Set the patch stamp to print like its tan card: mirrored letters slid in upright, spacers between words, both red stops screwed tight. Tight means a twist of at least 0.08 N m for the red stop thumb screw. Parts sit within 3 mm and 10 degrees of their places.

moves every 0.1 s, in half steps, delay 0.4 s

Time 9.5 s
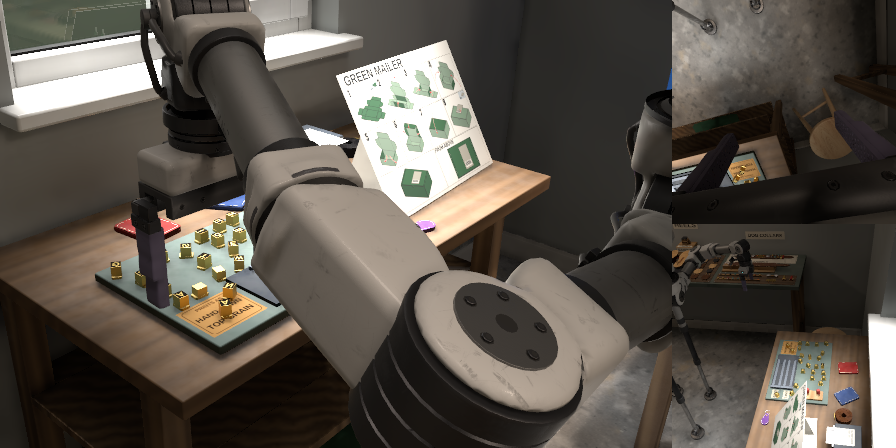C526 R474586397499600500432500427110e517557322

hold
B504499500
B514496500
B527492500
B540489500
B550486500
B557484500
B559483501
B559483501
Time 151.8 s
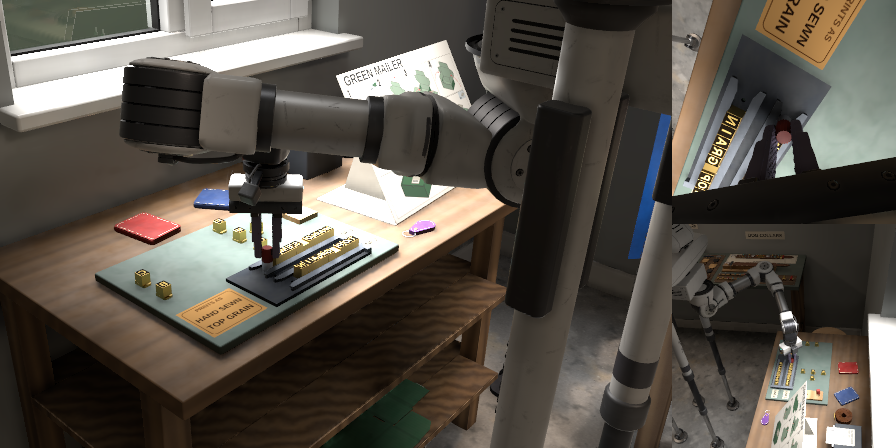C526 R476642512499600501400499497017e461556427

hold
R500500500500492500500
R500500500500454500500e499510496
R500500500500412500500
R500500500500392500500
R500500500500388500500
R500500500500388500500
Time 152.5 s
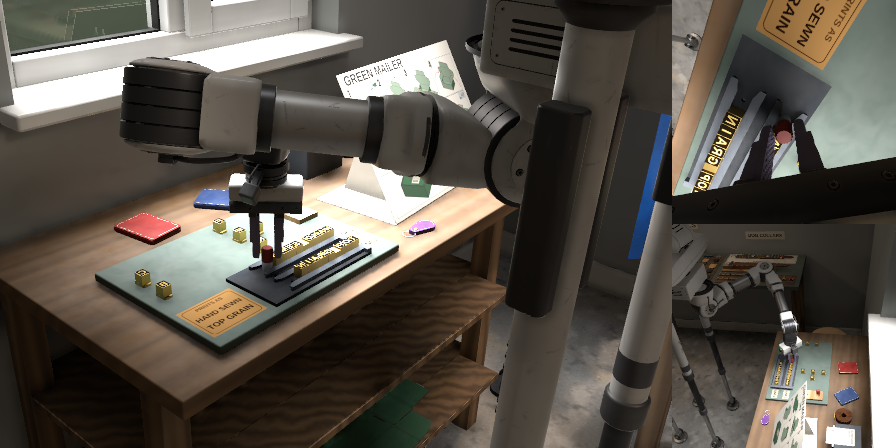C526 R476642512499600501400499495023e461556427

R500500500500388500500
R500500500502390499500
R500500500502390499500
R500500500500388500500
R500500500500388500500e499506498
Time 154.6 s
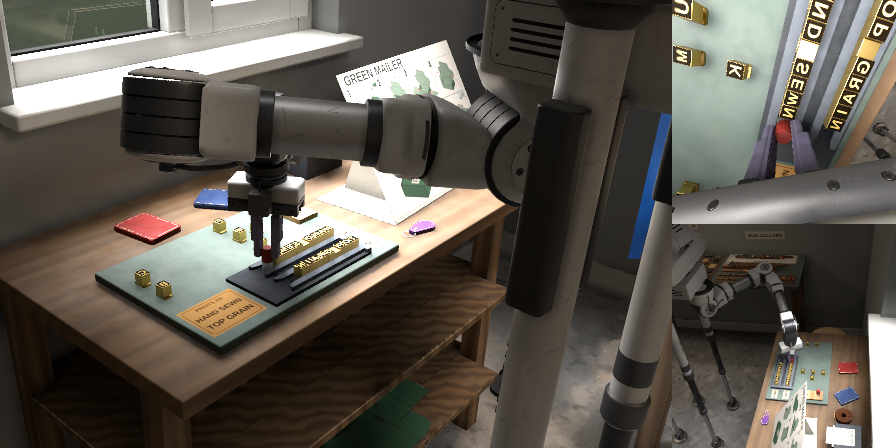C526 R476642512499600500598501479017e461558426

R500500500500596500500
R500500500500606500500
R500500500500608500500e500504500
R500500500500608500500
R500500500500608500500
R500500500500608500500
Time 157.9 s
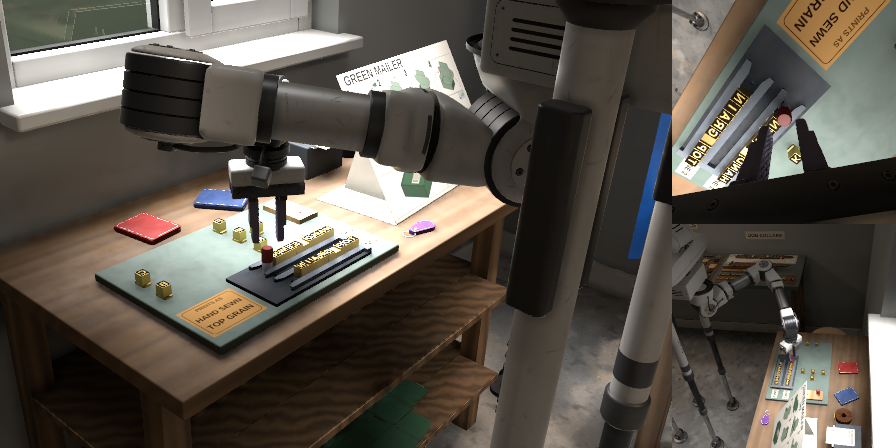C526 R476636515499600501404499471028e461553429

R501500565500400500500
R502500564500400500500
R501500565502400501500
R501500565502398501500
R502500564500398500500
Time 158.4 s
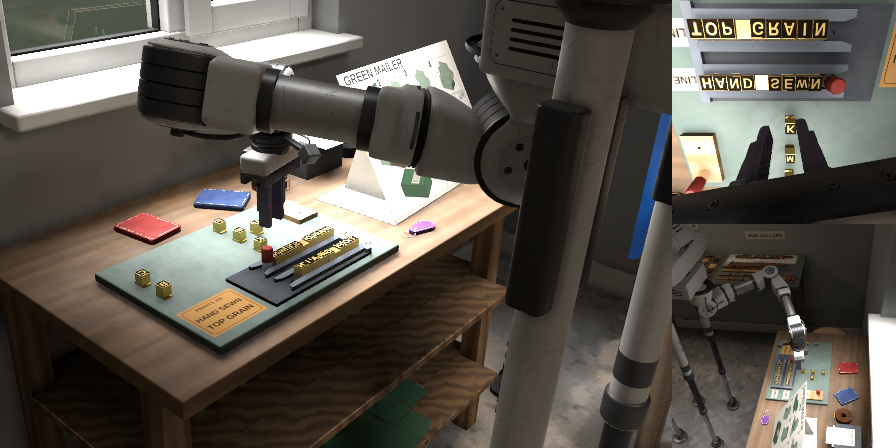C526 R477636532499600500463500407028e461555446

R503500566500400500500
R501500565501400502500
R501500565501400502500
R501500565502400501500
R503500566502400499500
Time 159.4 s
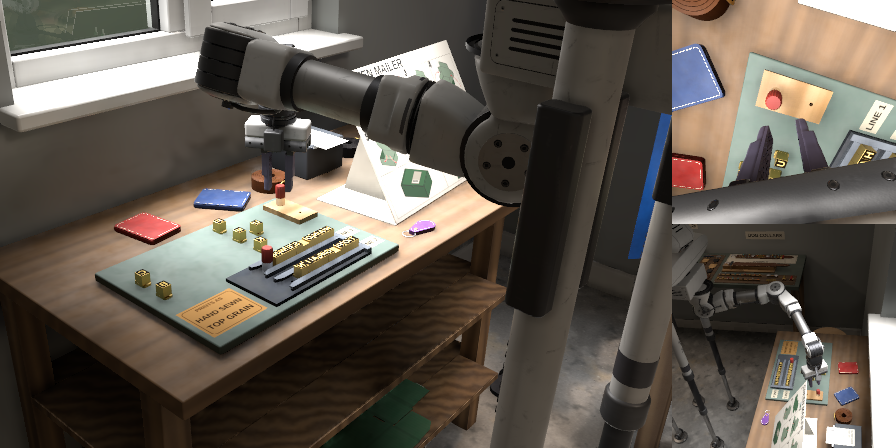C526 R478636567500600500600500493028e472557479

R500500500
hold
R500510500
R500528500
R501534502
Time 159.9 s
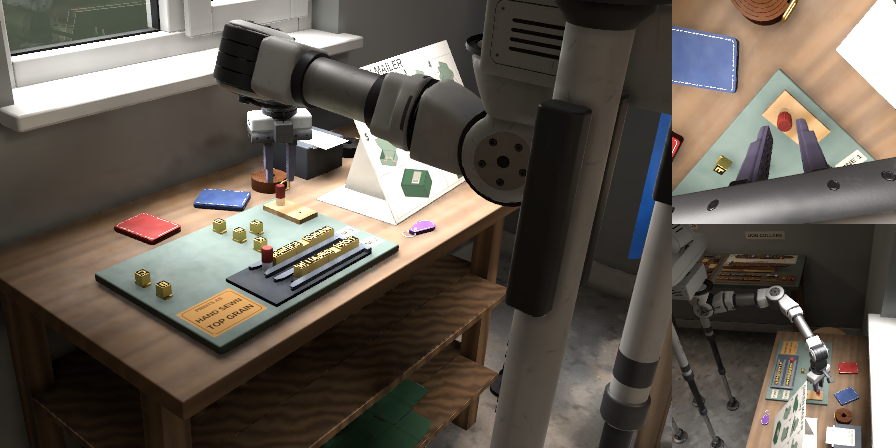C526 R478635573500600500596500527028e476557485

R501524502
R502512499
hold
R500502500
hold
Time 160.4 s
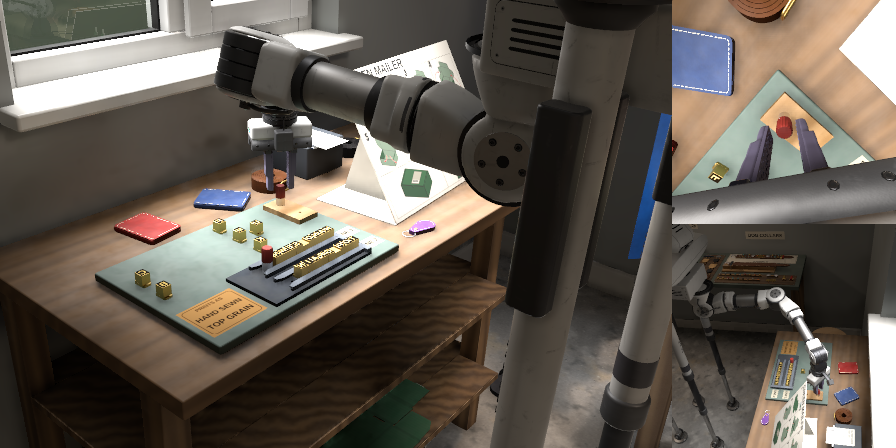C526 R478640574499600500596500526028e476560486

hold
R500500500500500500472
hold
hold
hold
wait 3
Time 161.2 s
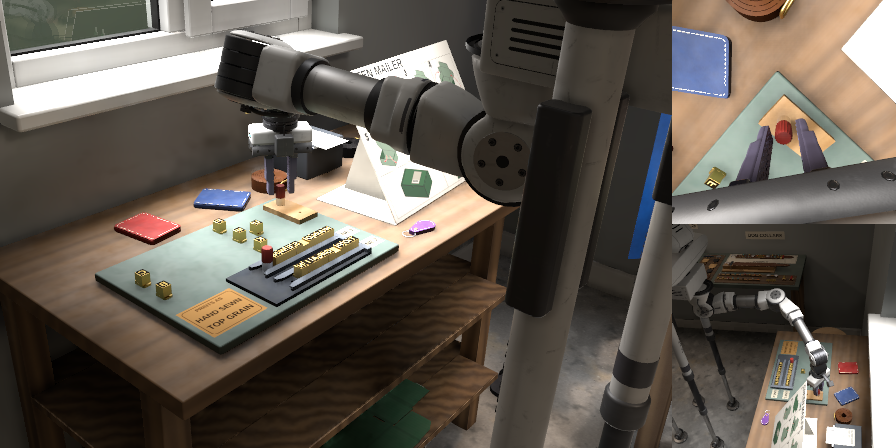C526 R478641574499600500596500526028e476561486

hold
R500494500
R500482500
R502470491500494500500
R504464478500482500500
R506468450500458500500
R511482417500428500500
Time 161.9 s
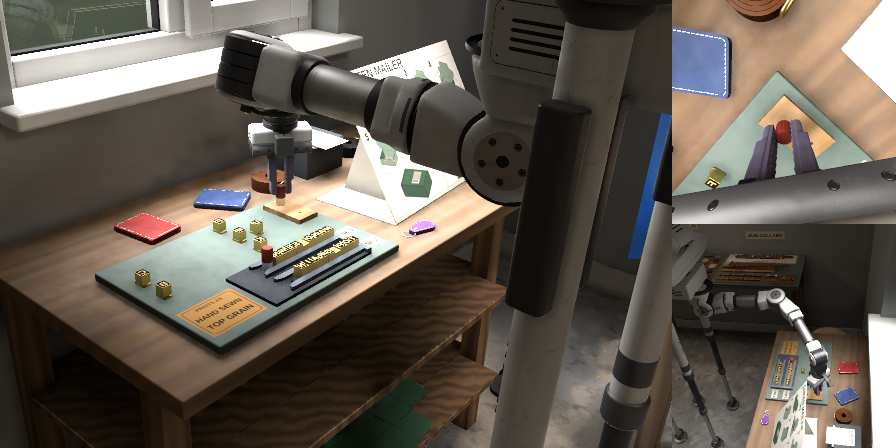C526 R478640574499600500596501526017e476560485

R512496392500408500500
R514500385500400500500
R514500385500400500500
R516500385499400498500
R516502385499400498500
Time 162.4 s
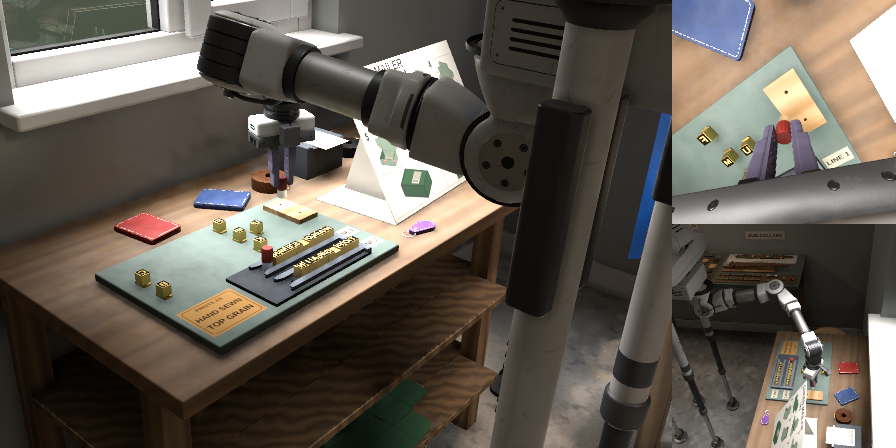C526 R479633563499600501584501555017e471552475

R514502385499400498500e490476403
R514500385499400498500e484510390
R516500385499400498500e491510388
R512506400500412500500e502494410
R509514426498434501500e505494440
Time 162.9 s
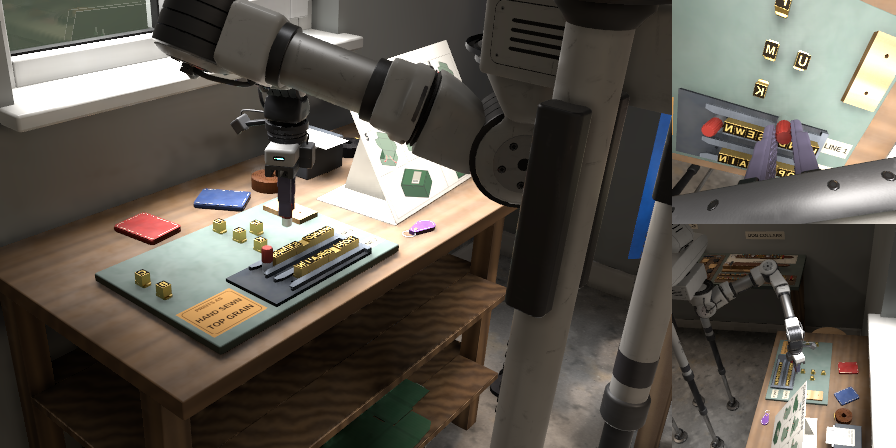C526 R484634529499600501498499600017e465538445

R505514455498458499500e505496467
R503508480
R501502496500496500500
hold
hold
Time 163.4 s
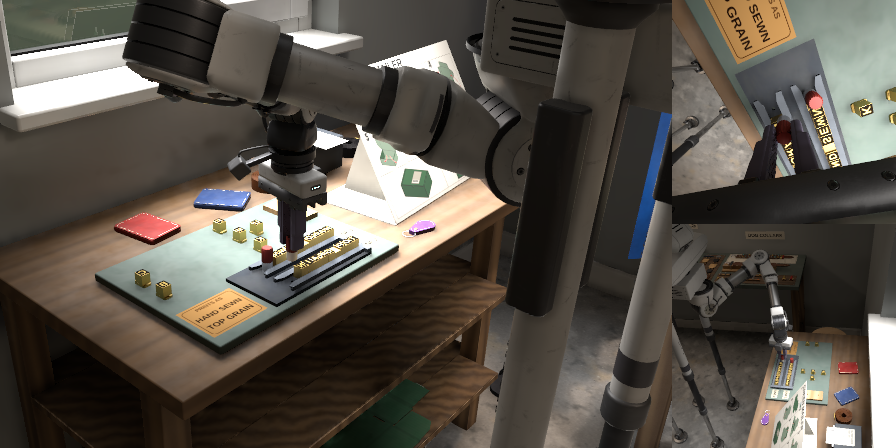C526 R487635505499600501432499573017e464539426

R500514500
R500526500
R501526502
R499518502
R500512500
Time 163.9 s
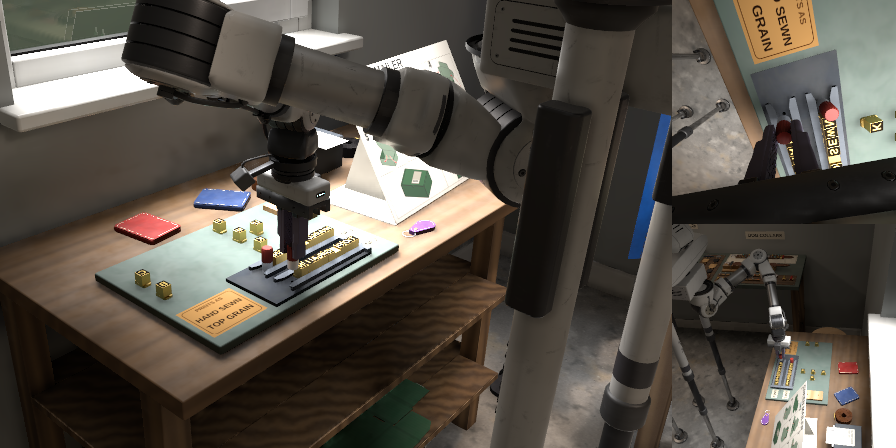C526 R487636503499600501426499568017e465538424

R500508500
hold
hold
R500504500500548500500
R500504500500596500500
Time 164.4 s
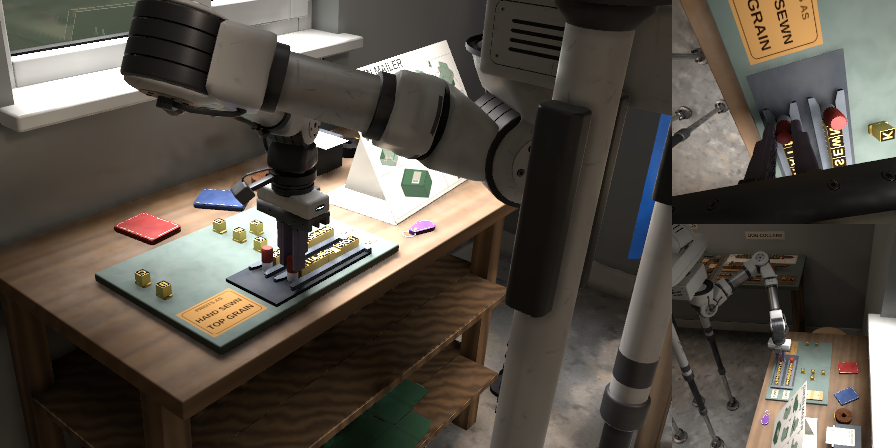C526 R487642503499600501426499568017e464542425

R500504500500616500500
R500504500500618500500
R500504500500618500500
R500504500500618500500
R500504500500618500500
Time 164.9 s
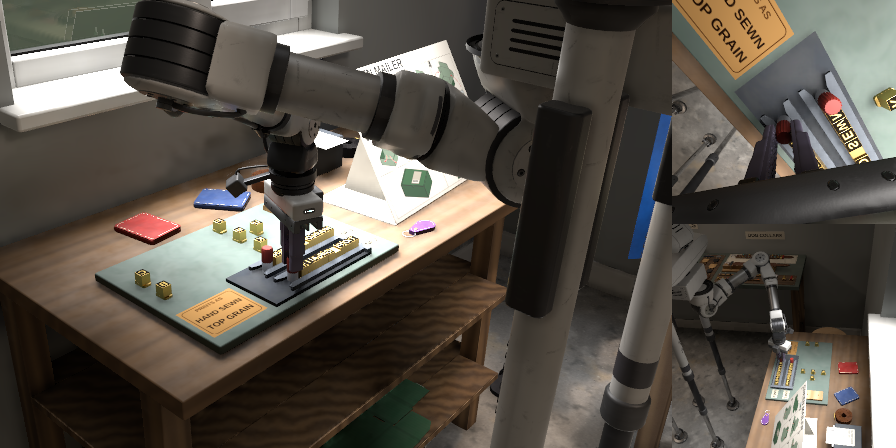C526 R487642503499600500463499593017e464542425

R500504500500618500500
R500504500500618500500
R500504500500618500500
R499504498500618500500
R499504498500618500500
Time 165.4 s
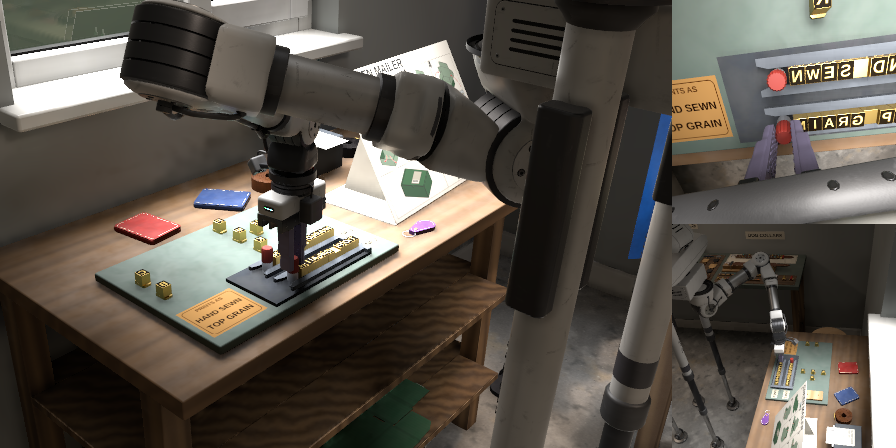C526 R487642503499600501564500577017e463542425

R499504498500618500500
R499504498500618500500
R499504498500618500500
R498504499500618500500
R498502499500618500500
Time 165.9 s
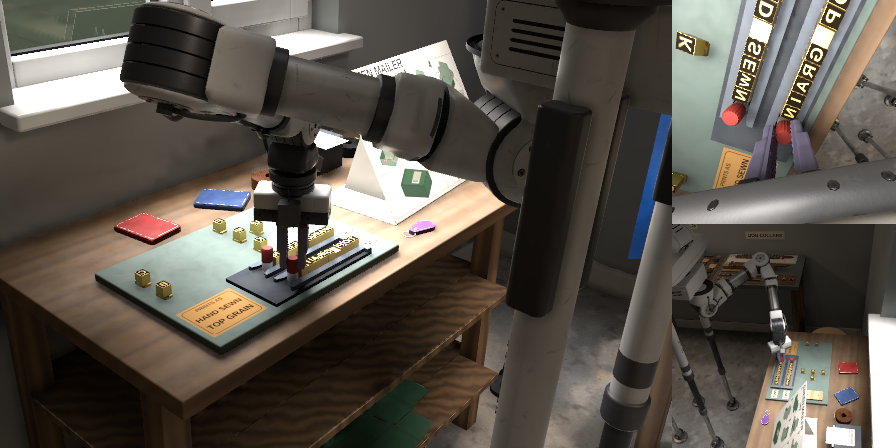C526 R487642503500600501598501479017e463543425

R498502499501618502500
R498502501501618502500
R498502501500618500500
R498502501500618500500
R498502501501618502500
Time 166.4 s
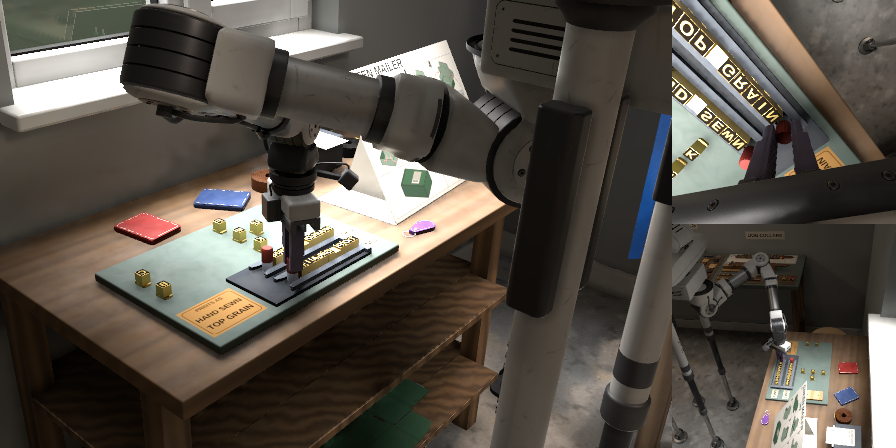C526 R487642503499600501517501401017e463543425

R498502501501618502500
R498502501500618500500
R498498501500618500500
R498494501501610502500
R498494501501570502500
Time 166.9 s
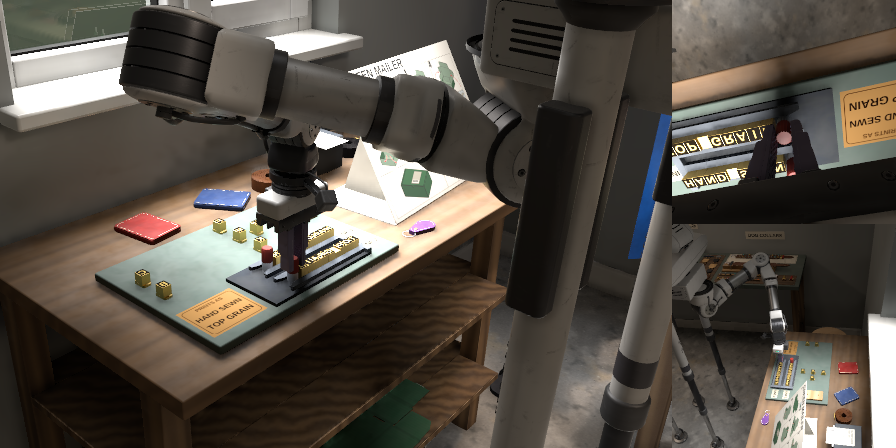C526 R487642503499600501428500431017e463544425

R498494501501526502500
hold
hold
R499494502500500500510
R499494502500500500506
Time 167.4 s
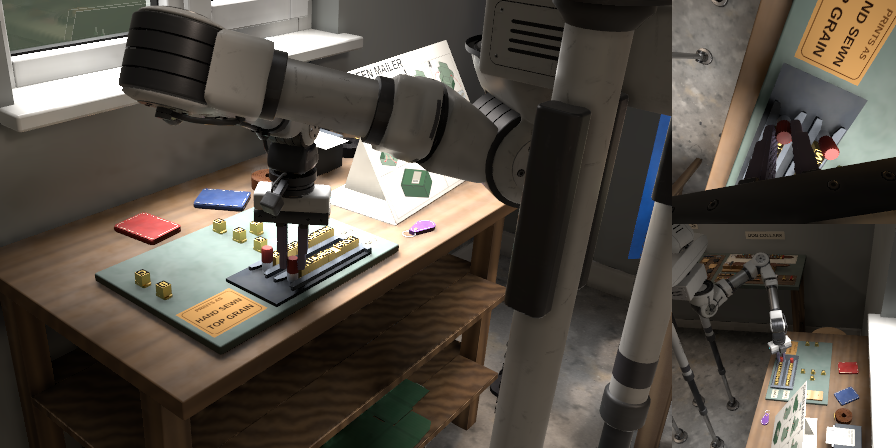C526 R487642503499600500400499509017e463544424

hold
hold
R501500498500490500500
R501500498500450500500
R500500500500408500500
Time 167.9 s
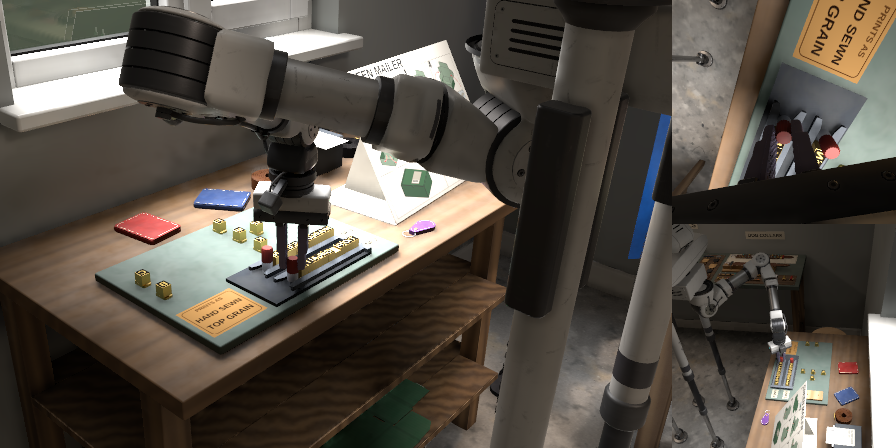C526 R487641503499600501400499510027e463543425

R500500500500388500500
R500502500500384500500
R500502500500384500500
R500500500500384500500
R500500500500382500500
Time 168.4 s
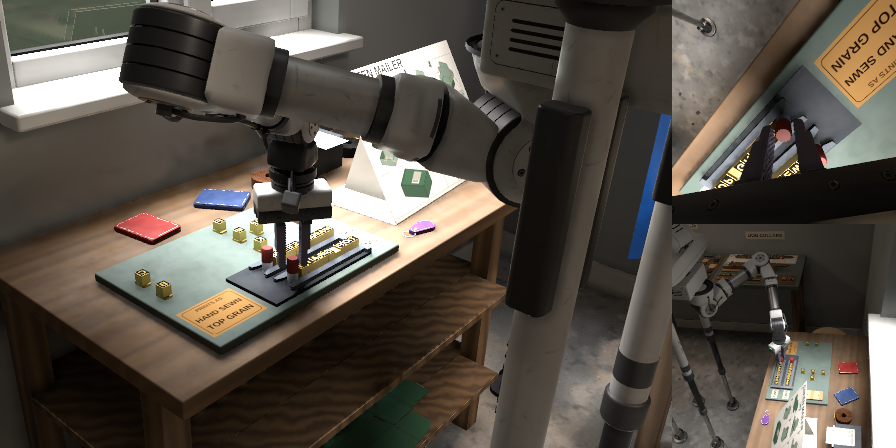C526 R487641503499600501407499464023e463543425

R500500500500382500500
R500500500502384499500
R500500500502384499500
R500502500500384500500
R500502500500384500500
